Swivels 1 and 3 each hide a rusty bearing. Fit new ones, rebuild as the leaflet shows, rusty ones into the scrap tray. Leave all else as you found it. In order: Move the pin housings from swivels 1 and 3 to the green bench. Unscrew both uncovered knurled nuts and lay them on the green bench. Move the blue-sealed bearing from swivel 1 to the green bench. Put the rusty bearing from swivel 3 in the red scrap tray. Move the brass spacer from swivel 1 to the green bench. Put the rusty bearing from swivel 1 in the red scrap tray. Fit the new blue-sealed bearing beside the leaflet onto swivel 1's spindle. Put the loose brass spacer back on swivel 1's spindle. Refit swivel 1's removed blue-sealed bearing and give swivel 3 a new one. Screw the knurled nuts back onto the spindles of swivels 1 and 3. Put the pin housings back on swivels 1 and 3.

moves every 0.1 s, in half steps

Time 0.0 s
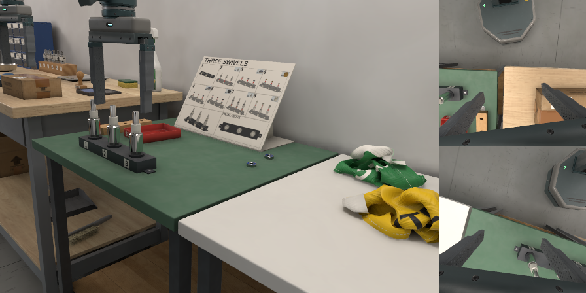C516 R450535437500600500416500554128e407465363 L340524544500600500416500554128e263471578

R496498499 L496498499
B501497498
B505489494
B510477488
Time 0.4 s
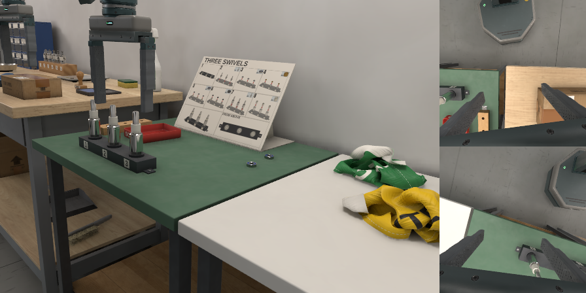C516 R451534436500600500416500555128e408465362 L342524543500600500416500555128e266471578

R505502497 L505500497 B514465482
B518455476
B521447471
B523442468
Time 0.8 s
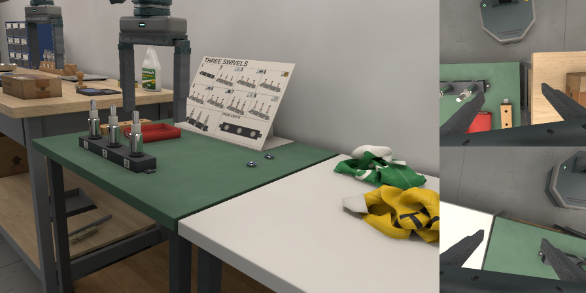C516 R470535420500600500420500560128e422465350 L367524534500600500420500560128e293471574

B524438466
B525436466
B525437466
B523441468
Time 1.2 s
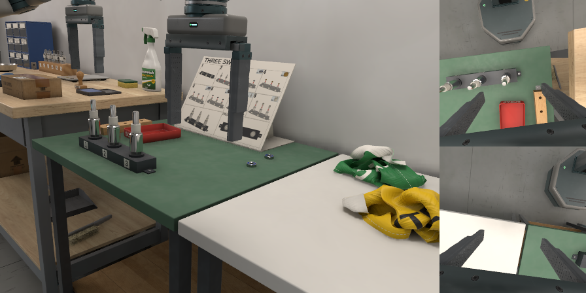C516 R494535394500600500426500567128e439465329 L404524518500600500426500567128e333471564

B521447470
B518454475
B515464480
B510475486
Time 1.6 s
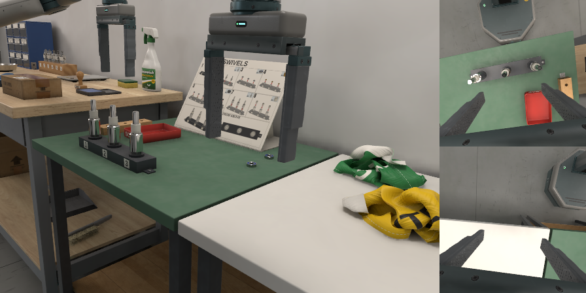C516 R512535372499600500432499573128e451464312 L431524502500600500432500573128e362470555

B505487492
hold
hold
hold
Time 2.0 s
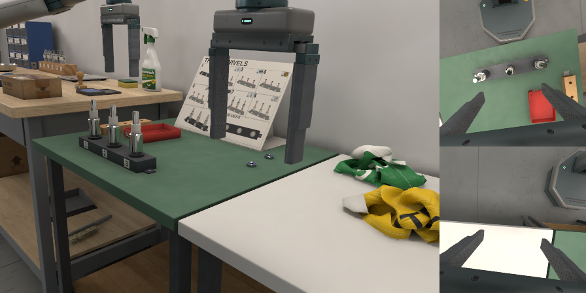C516 R512534370500600500432500574128e453464309 L433524501500600500432500574128e367471553

hold
hold
hold
hold
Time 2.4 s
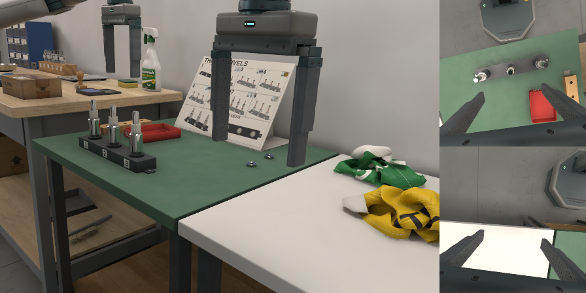C516 R513535369499600500432500574128e453465309 L434524500500600500432500574128e368471553

hold
hold
hold
hold
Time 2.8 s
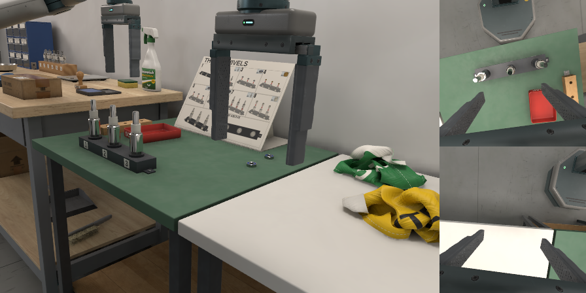C516 R513535369500600500432500574128e453465309 L434524501500600500432500574128e368471553

E510500
E536500
E570500
E601500
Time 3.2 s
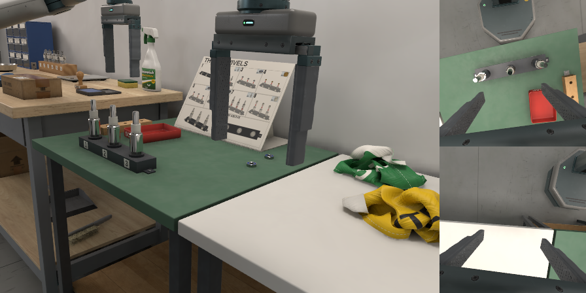C516 R513535369500600500432500574128e453465309 L434524501500600500432500574128e368471553

E617500
E614500
E591500
E556500
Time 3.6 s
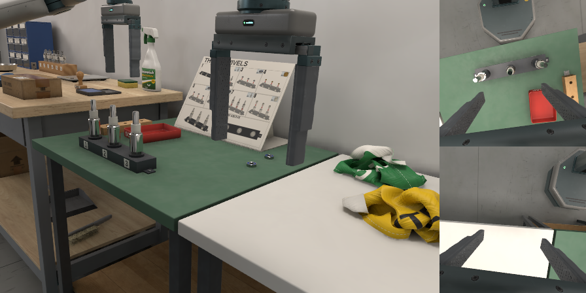C516 R513535369500600500432500574128e453465309 L434524501500600500432500574128e368471553

hold
hold
hold
hold
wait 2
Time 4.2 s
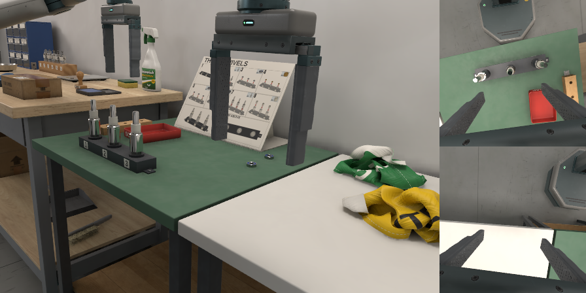C516 R513535369500600500432500574128e453465309 L434524501500600500432500574128e368471553

L489498504500522500460
L481496507500548500460
L468500515500582500460
L460506518500608500462e475520526
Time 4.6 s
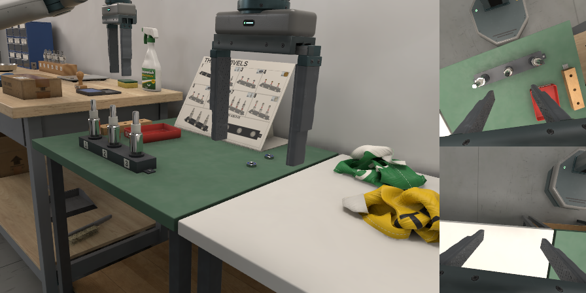C516 R513535369500600500432500574128e453465309 L432524501500600500443500582083e367472554

L455512522500626500500e468514528
L452514525500634500500e464516530
L451518523500636500500e467524529
L451520523500638500500e461516530
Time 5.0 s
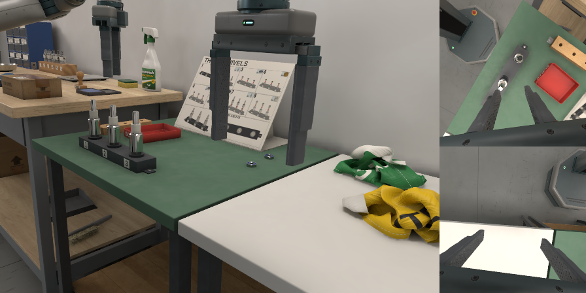C516 R513535369500600500432500574128e453465309 L425526505500600500514500599054e361475559

L452524522500638500500e464524530
L452524522500638500500e467532529
L452528522500638500500e467538529
L451528523500638500500e461524527
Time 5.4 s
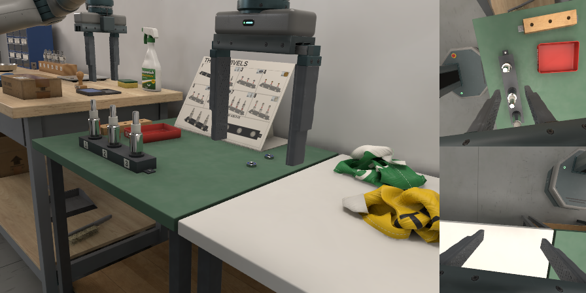C516 R513535369500600500432500574128e453465309 L418530508500600500577500564054e355479564

L452532525500638500500e459524526
L453534523500634500500e462532525
L457534519500618500500
L464532517500596500500
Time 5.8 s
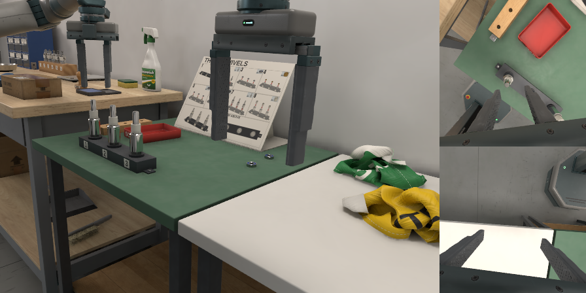C516 R513535369500600500432500574128e453465309 L411535512500600500600500498054e349484568

L475522510500564500500
hold
hold
hold
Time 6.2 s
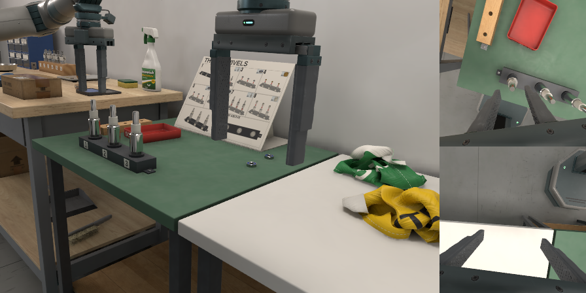C516 R513535369500600500432500574128e453465309 L408538513500600500596500471054e347488570

hold
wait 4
L494498500
hold
hold
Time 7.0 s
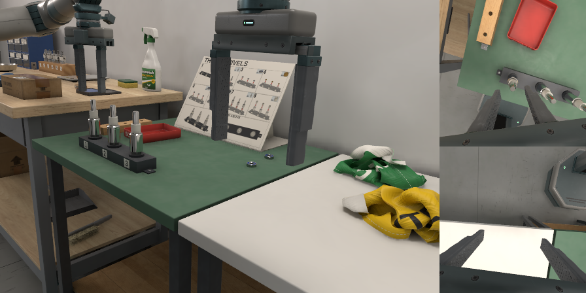C516 R513535369500600500432500574128e453465309 L408538513500600500595500470054e347488570

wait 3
R497498500
R497500500503502500500
R497502503503504500500
R497504503506506500500e504520493
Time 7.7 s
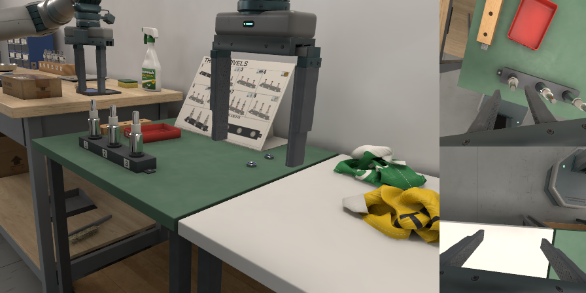C516 R513535370500600501433499574128e453465309 L408538513500600500596500470054e347488570

R499508504506508500500
R499510507508510499500e506536487
R499512510510512501500e508540488
R499516513513514501500e509548487
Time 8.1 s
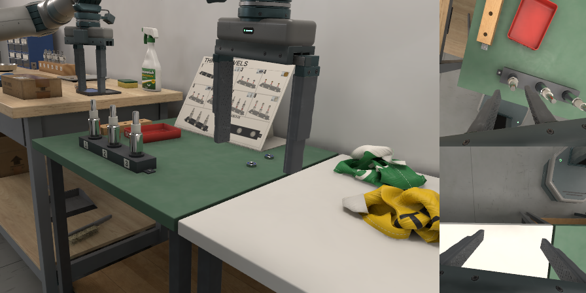C516 R513537371500600506437495578128e453469307 L408538513500600500596500470054e347488570

R501516517514514502500e509550487
R502520523514516502500e513558488
R502520528516516503500e516564490
R501522535519518503500e519570493
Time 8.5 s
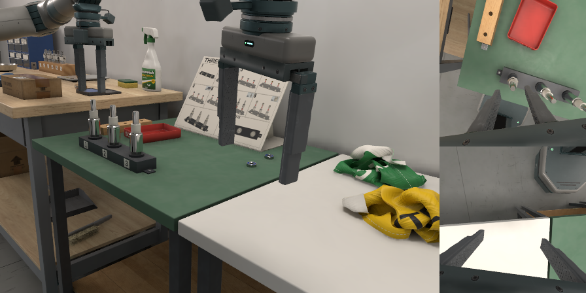C516 R514541374499599514444488582128e455477305 L408538513500600500596500470054e347488570

R503522542519518503500e521570497
R504520551520518504500e524578500
R503518561520516504500e530582508
R505516571522516506500e534584513
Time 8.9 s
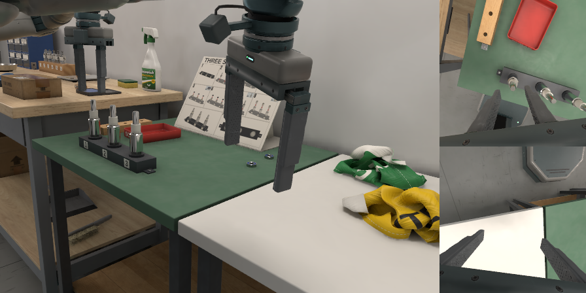C516 R515544381499597523452479585128e457488304 L408538513500600500596500470054e347488570

R504512581522516506500e538580523
R504508590520516507500e542578531
R500504601520514507500
R495500610521514510500e552574547
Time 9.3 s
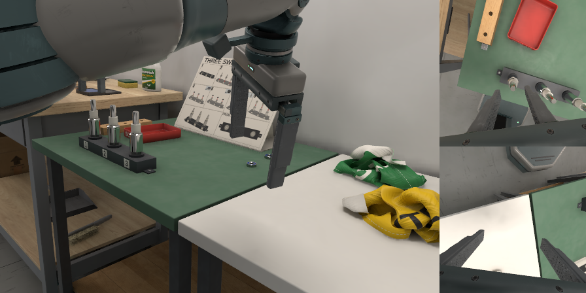C516 R516546396498594535461467586128e463500308 L408538513500600500596500470054e347488570

R490494618519514511500e554566557 Le501500498
R482490627519514514500e556558564
R470484638517514517500e561552576
R456478652514514520500e568546593
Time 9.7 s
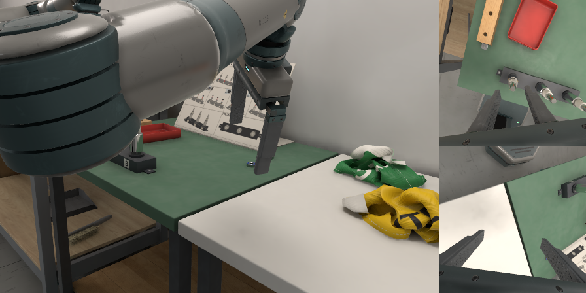C516 R514545412494590543469457585128e471509316 L408538513500600500596500470054e347487570

R443476652509514523500e565532596
R430476648503514527500e564518603
R417472645499514528500e562508609
R405470640495512530500e559498615
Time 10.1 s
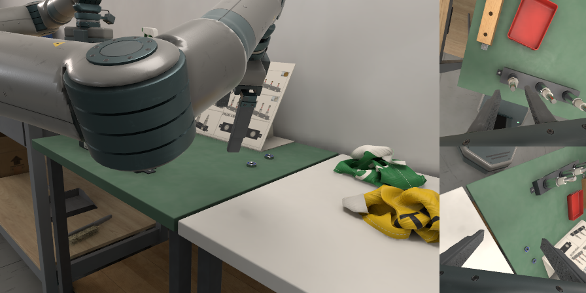C516 R503542438484587546484451586128e481513332 L408538513500600500596500470054e347487570

R398466634489512528500e555484617
R393466624486512525500e549470617
R390462611482514521500e544456617
R391462599477516517500e538450618
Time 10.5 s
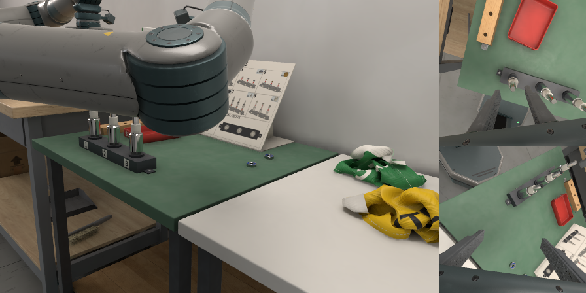C516 R487537457475588541496457590128e489510350 L408538513500600500596500470054e347487570

R393462587475516513500e531440617 Le500500500
R395464576474516509500e522430615
R400466564472518505500e515424608
R407468552472520502500e507420602
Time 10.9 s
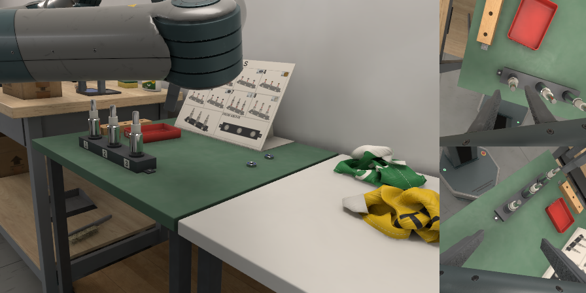C516 R472532469474592530507471595128e493499367 L408538513500600500596500470054e347487570

R415470543473520498500e500416598
R423472534473520495500e495418588
R430474526474522491500e489416583
R438478520475522489500e484416576
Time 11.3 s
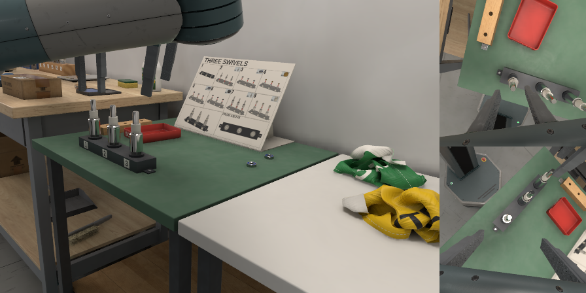C516 R460528475480596518517485597128e493486381 L408538513500600500596500470054e347487570

R444480512476522488500e479418570
R452482509479522487500e477424560
R459484504481522486500e475428553 L498498499
R466486502483522486500e475434547
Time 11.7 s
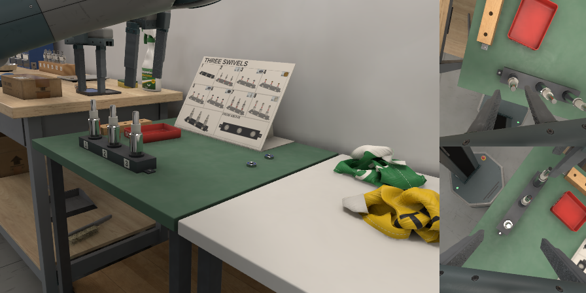C516 R454526476487599510527494596128e490474391 L408538513500600500596500470054e347487570

R472486499486520485500e475440542
R476488497488518487500e477448536
R481490497489516488500e479456530
R484492497491512489500e481462525
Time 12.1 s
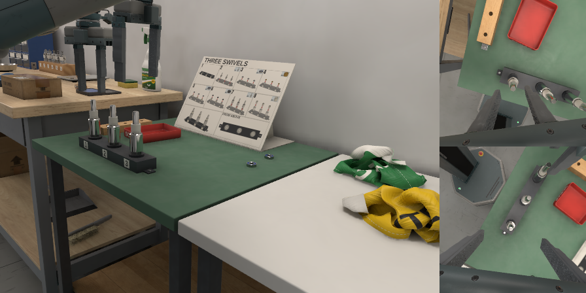C516 R450524476495600503537499593128e486465396 L408538513500600500596500470054e347487570

R490492496494510492500
R490494496495508493500
hold
hold
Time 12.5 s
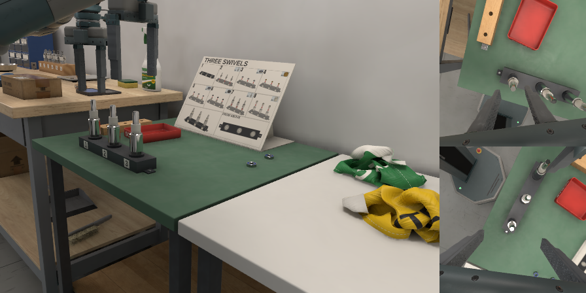C516 R448523476499600500541500591128e484461399 L408538513500600500596500470054e347487570

hold
R498498499
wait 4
R497496497
hold
hold
R497512497500500500460
R497532497500500500460
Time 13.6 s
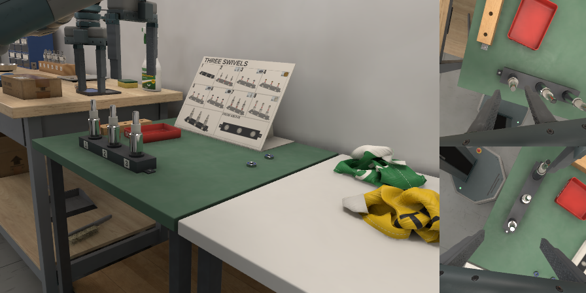C516 R448523476500600500541500591110e484460399 L408538513500600500596500470054e347487570

R498558499500498500460
R498574499500498500466
R498574499
R498564499500498500500
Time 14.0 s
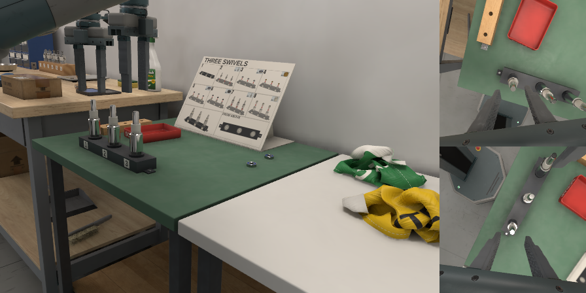C516 R448533476500600500541500591054e486465400 L408538513500600500596500470054e347487570

R496542499
hold
hold
R498500499
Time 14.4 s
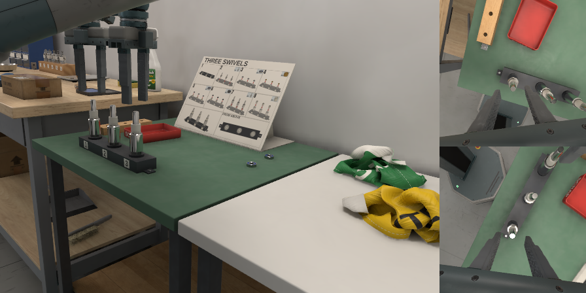C516 R448538476499600500540500592054e487468400 L408538513500600500596500470054e347487570

hold
hold
R498526499501500498500 L498526499
R500554497e508524507 L498556499
R500580497 L497582500
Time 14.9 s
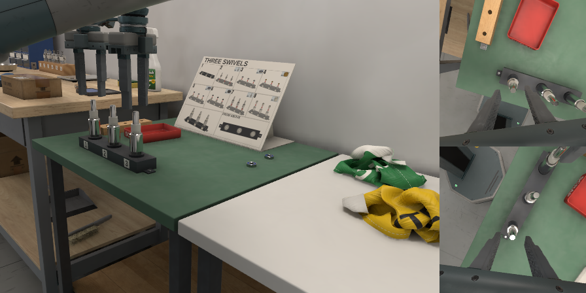C516 R448543475500600500540500592054e487470400 L408543513500600500596500470054e347489570

R500590497 L499592502
R497592497 L497592500
R497588497 L498588499
R497572497 L497572497
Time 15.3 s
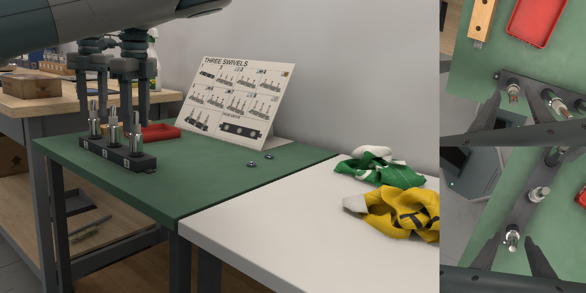C516 R448557475500600500540500592054e489477402 L408557514500600500596500470054e347498571

R498552499 L498552499
R498532499 L498532499
R498518499 L498520499
R498510499
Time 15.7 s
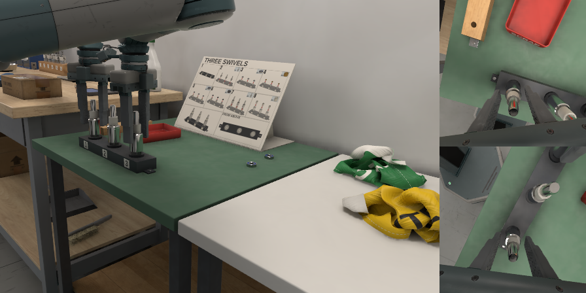C516 R448563475500600500540500592054e490481403 L408563514500600500595500470054e347503571

L498504499
hold
hold
R497498500500500500460 L498500499502500501460
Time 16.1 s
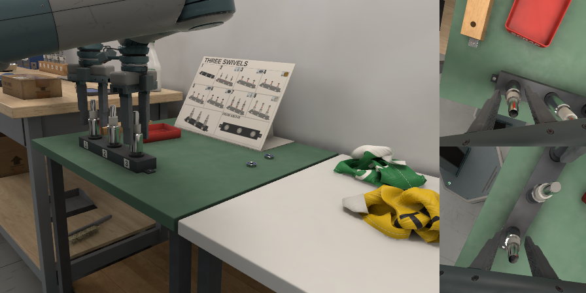C516 R448563475500600500540500592051e490482403 L408563513500600500596500470054e347503571

R497498500500500500460 L498498499502500501460
R497498500500500500464 L498498499500500500460
L498498499500500500490
R498486499 L498486499500500500490
R498464499 L498462499500500500490
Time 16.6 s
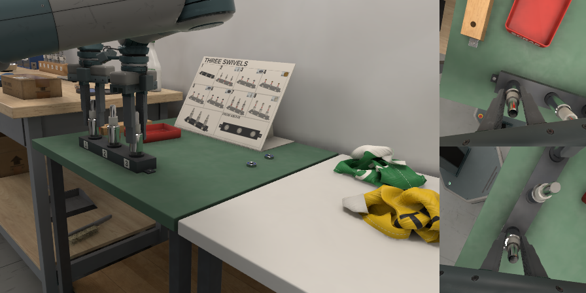C516 R448563475500600500540500592033e490482403 L408563513500600500596500470033e347503571

R498434499 L498434499
R498412499e487448491 L498410499
R497414497e485452495 L497414497
R497438500 L496440499
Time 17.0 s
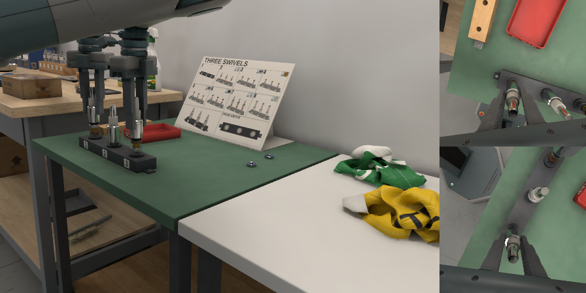C516 R448553475500600500540500592033e489475401 L408552514500600500596500470033e347496571

hold
hold
hold
L498496499
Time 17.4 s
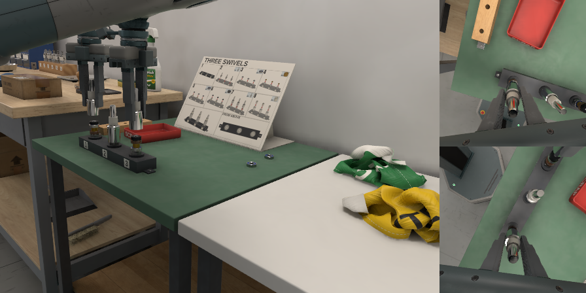C516 R448549476500600500540500592033e488473401 L408549514500600500596500470033e347494571

hold
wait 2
L500496497
hold
hold
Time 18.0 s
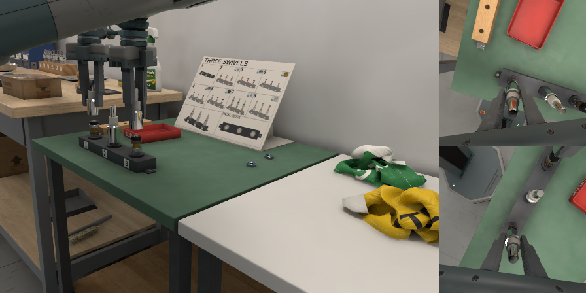C516 R448549476500600500540500592033e488473401 L408549513500600500596500470033e347494571

hold
L498498499
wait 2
R512494486 L485494511500508500500
R526494473500502500500 L471494525500518500500
R546508453500504500500 L451506545500530500500
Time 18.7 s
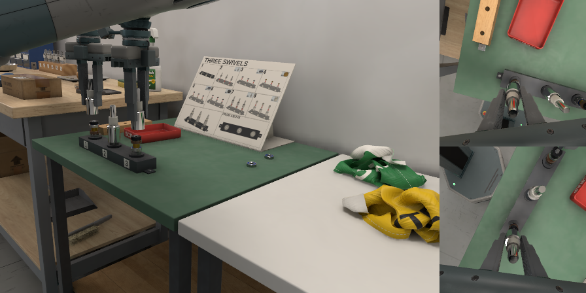C516 R450549473500600500540500591033e489473399 L406549515500600500594500466033e346494571

R561526439500506500500 L436526558500538500500
R569550433498508499500 L428550565500542500500e404544531
R570564431 L430564566500542500500e397552530
R566576436498506499500 L433576561500540500500e402554524
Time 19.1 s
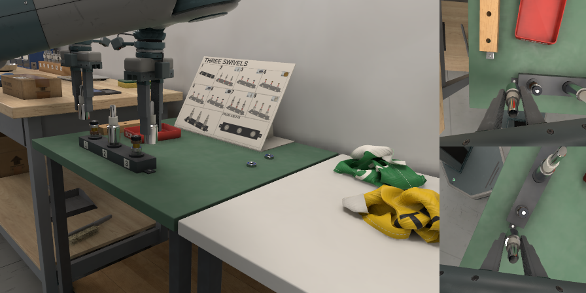C516 R460555465500600500543500590033e492479386 L397555524500600500586500448033e332500576

R560582440498506499500e506540450 L437582557500536500500e408554518
R548578451e509548444 L449578546502528501500
R534568464501504498500e505542464 L461568533502520501500
R520552477 L476552519500512500500
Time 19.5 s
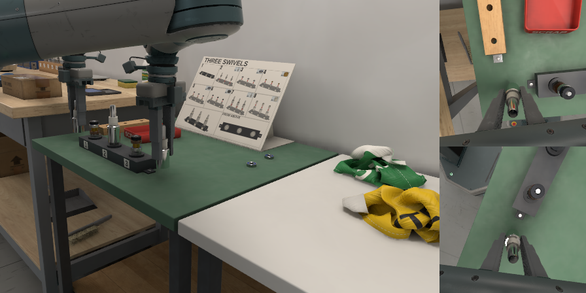C516 R468567457500600500546500589033e493487377 L389567532499600500576500435033e319508578

R510536488 L488534508
R502524494 L496526502
R498520499 L497520500
R497514500 L498514499
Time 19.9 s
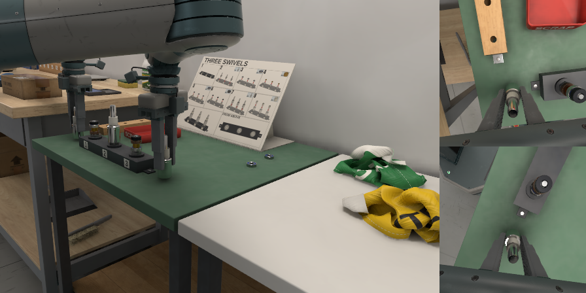C516 R469573456500600500546500589033e493490375 L388573533500600500574500433033e316511579

R497510500500500500521 L498510499501500498521
R498504499
R498502499
hold
